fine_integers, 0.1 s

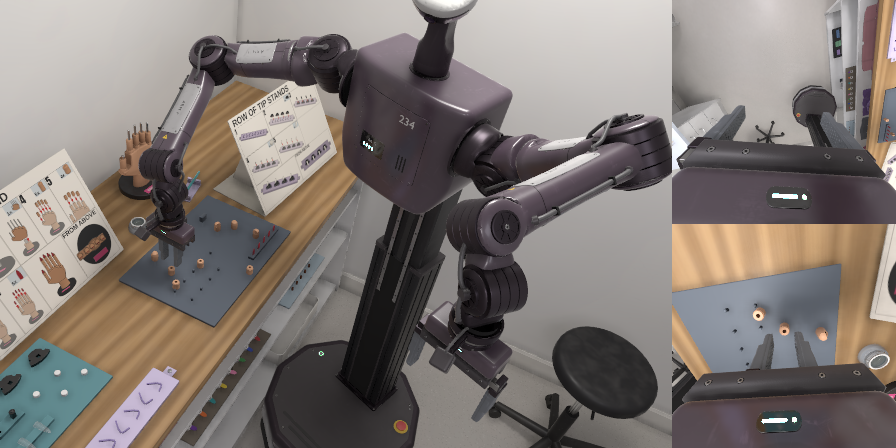R 410 -362 908, 0 0 -100, 28 -96 0, 30. L 473 412 1324, 0 0 -100, 0 -100 0, 110. Base. Camera 1032 569 2064, -60 -44 -66, -69 71 15
40988,-36225,90842,-31104,-4405,-5,2984,47258,41203,132442,31404,9,-15,11000,0,0,0

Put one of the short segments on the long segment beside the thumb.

40960,-36214,90308,-31090,-4411,-63,2984,47237,41177,132448,31401,8,-2,11000,0,-6,1
